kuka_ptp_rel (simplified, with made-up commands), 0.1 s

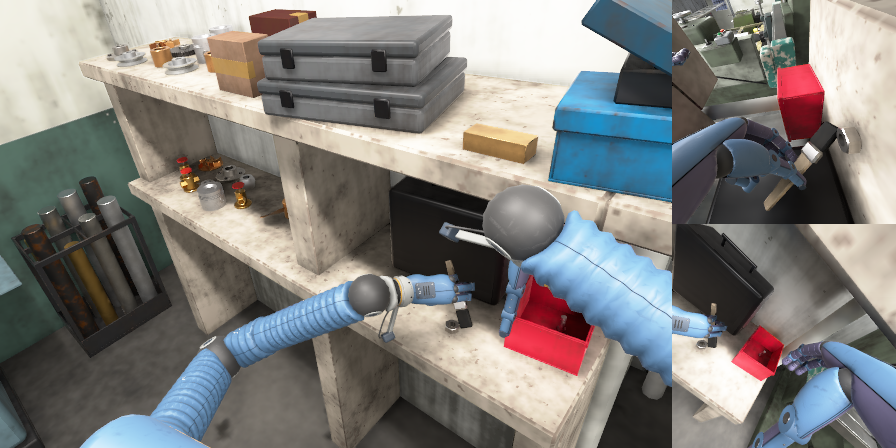R joints 128 34 -80 109 -94 97 -105, 632 -42 296, 0 0 -100, 100 0 0, 116, tips 15 -27 139, 23 111 142, 6 111 142, -11 111 137. L joints 60 44 -36 123 36 -56 -20, 792 185 85, 85 11 -51, -31 89 -33, 15, tips 17 -27 144, 24 -59 142, 6 -55 142, -9 -36 57. Torso joints 229. Camera 98 -236 816, 54 63 -55, 71 -70 -10

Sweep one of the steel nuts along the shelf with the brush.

L: PTP_REL {A1 -0.29, A2 1.32, A3 0.47, A4 0.09, A5 2.03, A6 1.05, A7 -0.68}
L: GRIP(0.5)
L: SET_thumb({thumb_x -1.1, thumb_y 0.1, thumb_z 0.6})
